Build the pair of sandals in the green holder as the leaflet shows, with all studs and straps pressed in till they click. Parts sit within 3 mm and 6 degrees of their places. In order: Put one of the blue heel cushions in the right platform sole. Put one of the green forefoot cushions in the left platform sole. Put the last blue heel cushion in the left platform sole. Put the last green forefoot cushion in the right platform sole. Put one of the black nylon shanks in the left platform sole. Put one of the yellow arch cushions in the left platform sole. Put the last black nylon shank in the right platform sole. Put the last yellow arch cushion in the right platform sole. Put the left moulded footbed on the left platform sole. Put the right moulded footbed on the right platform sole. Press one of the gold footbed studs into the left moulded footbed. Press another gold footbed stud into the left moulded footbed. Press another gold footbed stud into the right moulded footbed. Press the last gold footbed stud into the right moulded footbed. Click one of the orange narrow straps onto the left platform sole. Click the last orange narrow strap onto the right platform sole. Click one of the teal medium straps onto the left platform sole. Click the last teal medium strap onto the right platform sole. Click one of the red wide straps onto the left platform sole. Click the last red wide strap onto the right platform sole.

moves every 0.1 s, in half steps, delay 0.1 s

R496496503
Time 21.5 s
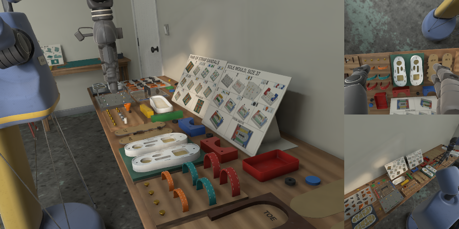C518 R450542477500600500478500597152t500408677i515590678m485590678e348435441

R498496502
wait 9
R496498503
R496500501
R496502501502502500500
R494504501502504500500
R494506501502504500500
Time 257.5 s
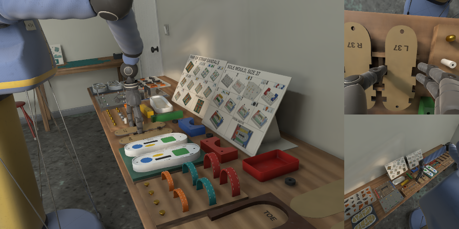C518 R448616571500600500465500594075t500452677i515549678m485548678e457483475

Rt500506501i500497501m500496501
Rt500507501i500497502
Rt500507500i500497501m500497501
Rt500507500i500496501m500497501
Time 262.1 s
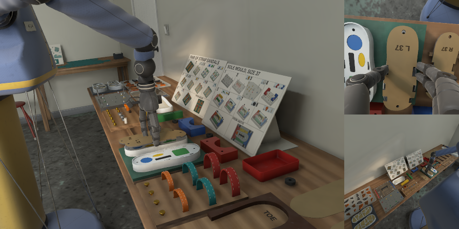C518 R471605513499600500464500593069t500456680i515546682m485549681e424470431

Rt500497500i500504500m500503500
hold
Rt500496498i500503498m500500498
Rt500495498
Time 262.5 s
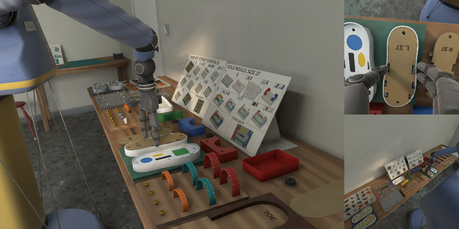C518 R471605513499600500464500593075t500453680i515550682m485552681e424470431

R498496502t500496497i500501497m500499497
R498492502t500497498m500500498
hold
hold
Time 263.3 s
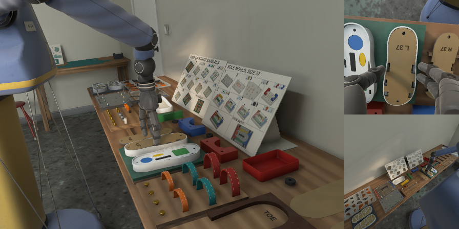C518 R471604513499600500464500593082t500447677i515551678m485551678e424470430

R474490556
R466496580500500500500e539504537
R462496592e547498544
R456498594e548506548
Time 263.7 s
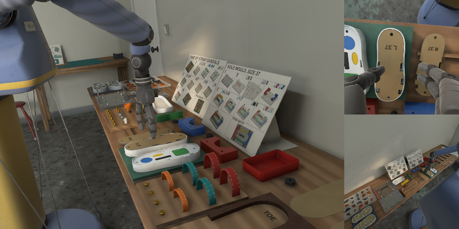C518 R467601523499600500465500594083t500446677i515552678m485552678e429469435

R458498589502502498500e546506552
R466500571e536506542
R475500553e526508532
R485512529
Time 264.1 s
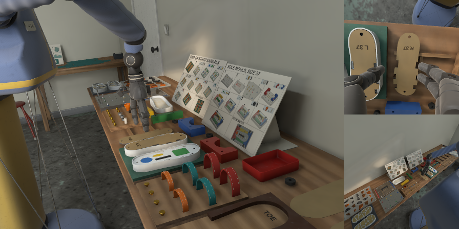C518 R459601541501600500465500594084t500446677i515552678m485553678e439469447

R494516511
R496512503
hold
hold
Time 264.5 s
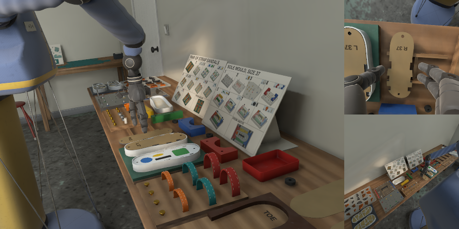C518 R457604545500600500465500594084t500446677i515552678m485553678e442471450

hold
R503512504498500500500
R505528505
R505536505
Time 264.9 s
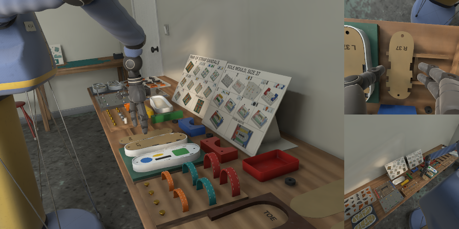C518 R457606545500600500465500594084t500446677i515552678m485553678e442472450

R500536502
R498528500500500500500
R498518502
R496512503
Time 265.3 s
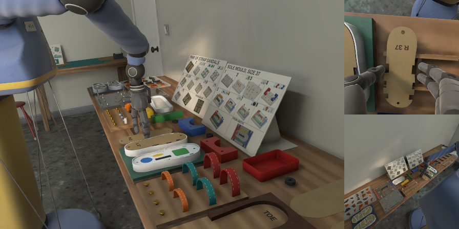C518 R458613545499600499465500594084t500446677i515552678m485553678e444477452

R496510503
R498504502
hold
hold
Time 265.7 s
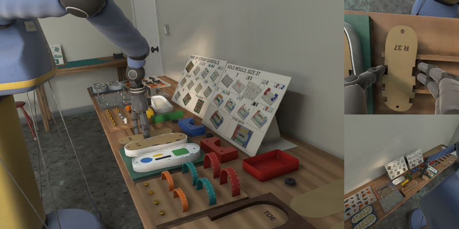C518 R458616545499600500465500594084t500446677i515552678m485553678e444479452

hold
Rt500510500i500492500m500492500
Rt500504502i500497502m500497502
Rt500504502i500497502m500497502
Rt500504502i500497502m500497502
Rt500506501
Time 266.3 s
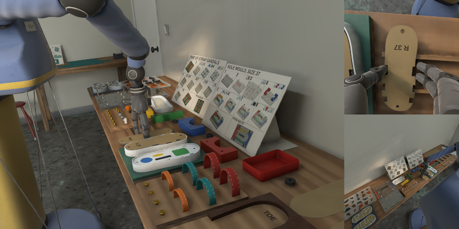C518 R458615546499600500465500594074t500452679i515548680m485549680e444479452

Rt500507501i500496501m500496501
Rt500507500i500496501m500496501
Rt500508500i500496501
Rm500495501
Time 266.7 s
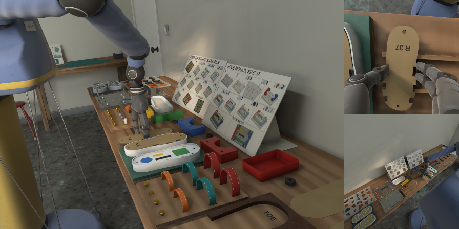C518 R458615546499600500465500594067t500457679i515546681m485547681e444479452

Ri500497500
Rt500505500i500498500m500493500
hold
R498498500
R498486500e502486498
R498468500
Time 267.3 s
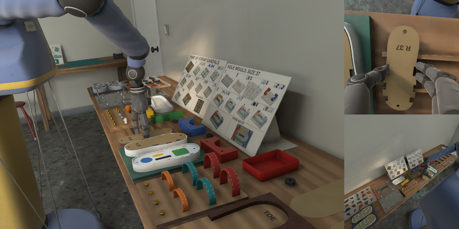C518 R458615545499600500465500594066t500458680i515546682m485548682e443479452

R501444496
R505430481i500497501
R519436450m500494500
R528454422i500496501e443470433
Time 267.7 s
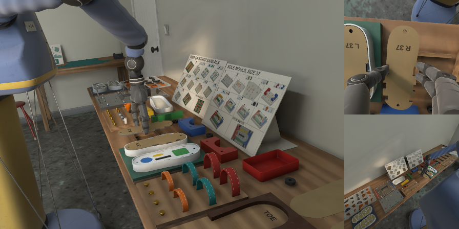C518 R460602540500600500465500594066t500458680i515546682m485548682e439470446

R535476404500498502500i500496500e436482430
R539490401e440492438
R539498401e443500443
R538498408e448502453
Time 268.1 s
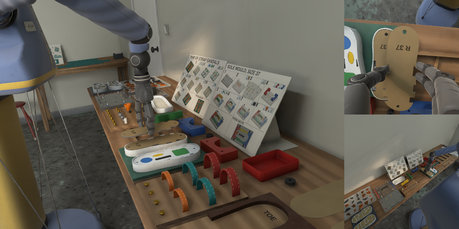C518 R469599519499600501464499593066t500458680i515545683m485548682e426468432

R529504424e459504463
R520510443e473506476
R514514465
R507516480
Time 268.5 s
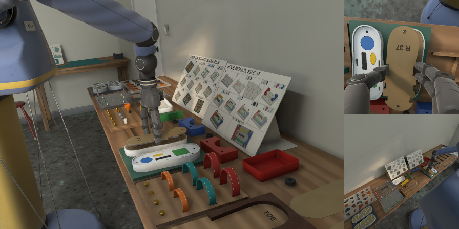C518 R474601507499600501464499593066t500458680i515545683m485548682e420468427

R501510494
hold
hold
R503496485500498500500
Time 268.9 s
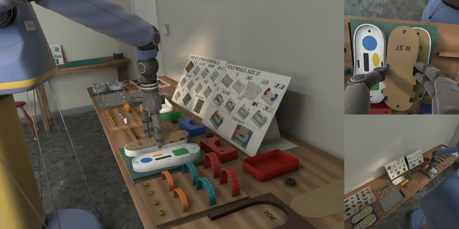C518 R474604505499600500465499594066t500458680i515545683m485548682e419469426

R512496465
R516496452
R517496450
R517498448
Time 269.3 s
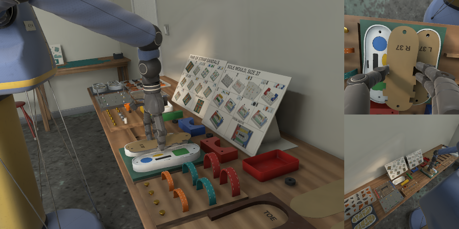C518 R477603497499600501464499593066t500458680i515545683m485548682e416469424

R517498450e484496489
R514498457498500502500e488494490
R514498465
R508502476
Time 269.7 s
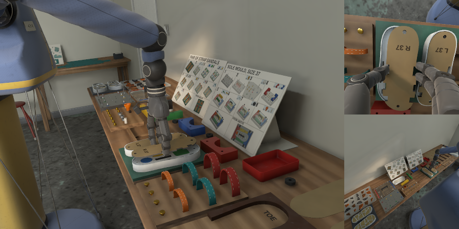C518 R481604487498600501464499593066t500458680i515545683m485548682e413469421

R503502485
R499504494
R499506496
hold
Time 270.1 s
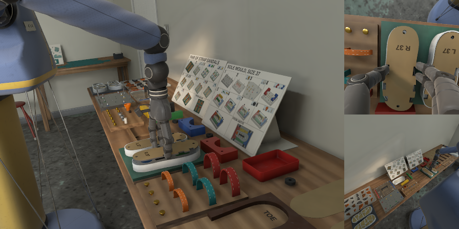C518 R482605484497600500464499593066t500458680i515545683m485548682e412469420

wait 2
Rt500504500i500497500m500496500
Rt500501500i500499500m500499500
Rt500499500i500501500m500501500
Rt500498500i500502500m500502500
Rt500496500i500504500m500503500
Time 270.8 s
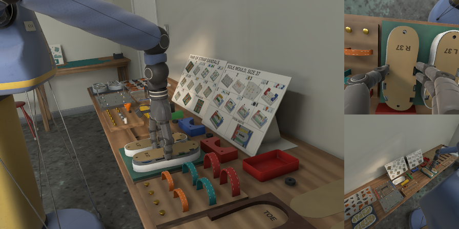C518 R482605483498600500464499593068t500457680i515547683m485550682e412470420

Rt500496500m500503500
Rt500496500
R498494502t500492497i500509495m500505496
R498492502i500506495m500502496
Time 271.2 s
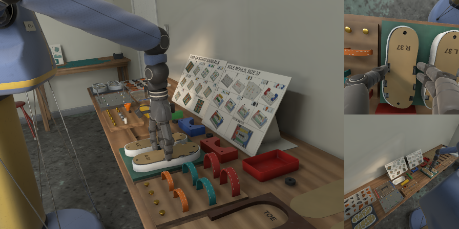C518 R482606483498600500464499593075t500454680i515550683m485552682e412470421

R498492502i500501496m500499497
Rt500499499i500502499m500502499
Rt500504499i500498500m500499500
Rt500499500m500499500
R499498504t500503500i500496500m500496500
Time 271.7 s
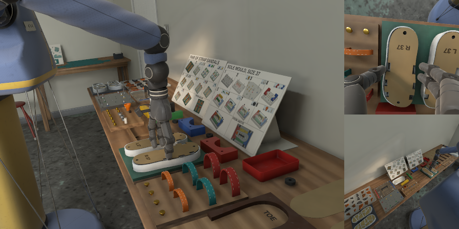C518 R482605483498600500464499593081t500450677i515553678m485553678e412470420

R513496516t500509491i500488492m500488492
R530496529502502498500t500512486i500488490m500488490
R542496541501502496500t500512484i500488485m500488485
R545500543499502496500t500508493i500499500m500499500e545502536
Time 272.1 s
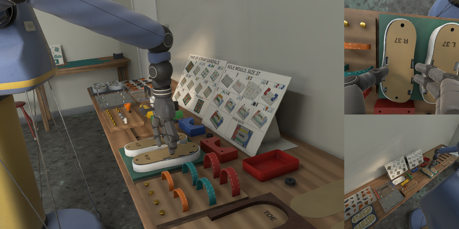C518 R487605487498600501464499593058t500460667i515541670m485541670e415470423

R537508536499502496500t500501503i500499502m500499502e541502533
R523516524t500497503i500496494m500496494
R510512512t500498499i500496493m500496493
Rt500500495i500497493m500498493
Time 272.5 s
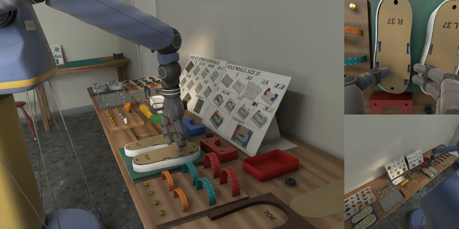C518 R494608494500600500465500594051t500462665i515535665m485535665e423470429

Rt500502495i500499497m500499497
hold
Rt500501502i500500499m500499500
Rt500502502i500497499m500497499
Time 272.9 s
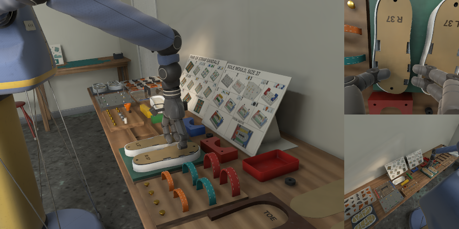C518 R494608494500600501465500594047t500464659i515534660m485534661e423470429

Rt500500501i500499500m500499500
Rt500502499i500497499m500497499
Rt500500498i500501500m500501500
Rt500500498
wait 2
R498498500
R498502500498502500500
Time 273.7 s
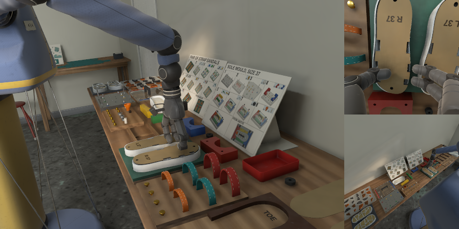C518 R494608494500600501465499594046t500465659i515533660m485533660e423470429

R498508502
R498508502
R498508500
R497504496
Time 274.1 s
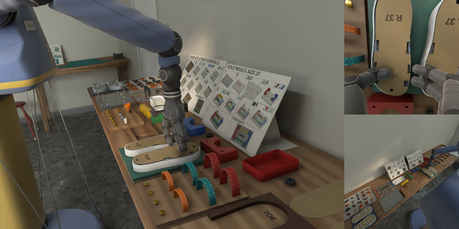C518 R494610494500600500466500594046t500465659i515533660m485533660e424471430

R499500494
R501500492
R501500492
R501498492
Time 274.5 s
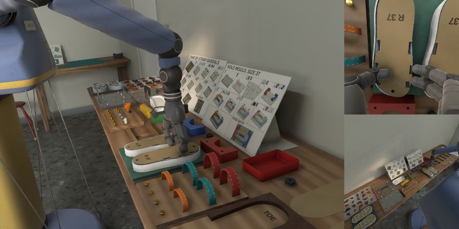C518 R495610493500600500466500594045t500466658i515533660m485534660e424472430

R501498492
R501492496
R500488498
R500486500m500498499
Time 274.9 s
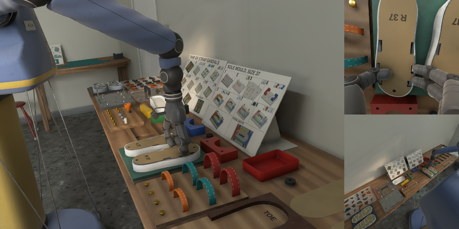C518 R495610491500600500466500594047t500465659i515535660m485535661e423472429

R498484500m500497499
R498484500
R500484500
Rm500496499
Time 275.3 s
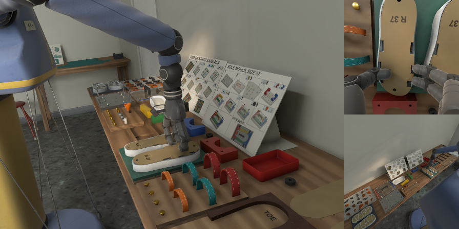C518 R495608491500600500466500594047t500465659i515534660m485535661e422471429

hold
hold
hold
R515494503m500495498
R534494508
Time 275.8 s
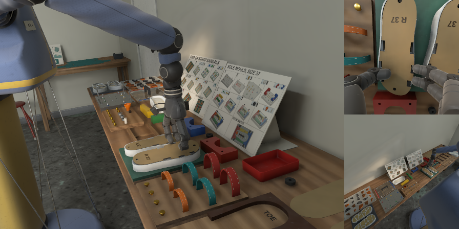C518 R495607491500600500466500594047t500465659i515534660m485535661e422470429

R549494511e537496534
R555496512m500494498
R547502510m500498500
R528508507m500502501
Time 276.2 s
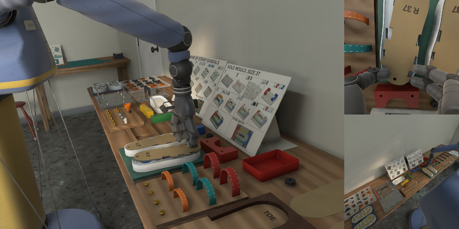C518 R505606493500600500466500594045t500465659i515534660m485531659e428469434

R511506504m500503501
hold
hold
hold
